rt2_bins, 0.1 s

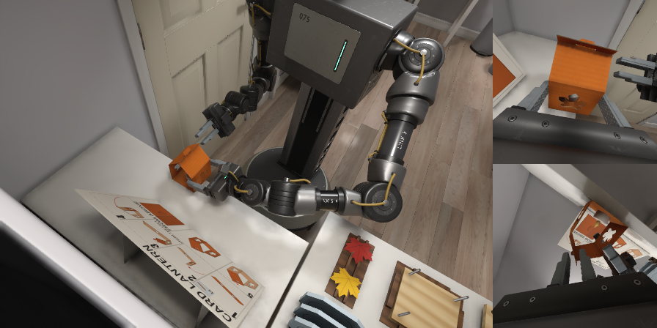R 485 -141 899, 99 15 0, -10 70 -71, 19. L 565 -64 863, 13 -93 -34, -99 -14 0, 89. Base. Camera 875 316 1592, -48 -33 -81, -65 76 7

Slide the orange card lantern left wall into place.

0 121 127 125 128 128 128 212 137 129 129 128 128 128 54 128 128 128
